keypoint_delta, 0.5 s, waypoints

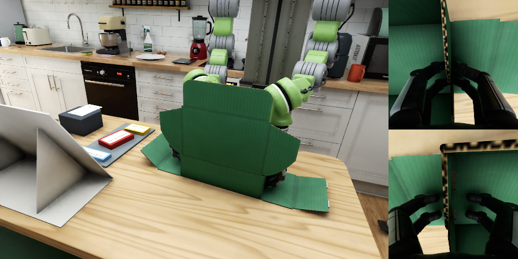R 3 442 668, -6 99 -13, 91 0 -42, 45, tips 18 -30 130, 18 30 130, -18 30 131, -18 -30 131. L 221 430 564, 0 100 0, 89 0 -47, 0, tips 19 1 143, 18 -13 145, -18 -8 144, -18 6 143. Base. Camera 1309, 1 44 90, 100 -3 0

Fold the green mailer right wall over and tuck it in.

R495464492503502517512502514t500500500i500501500m500501500r500500500 L500502500500500499500500499t500488493i500514495m500512495r500487493 B500500500
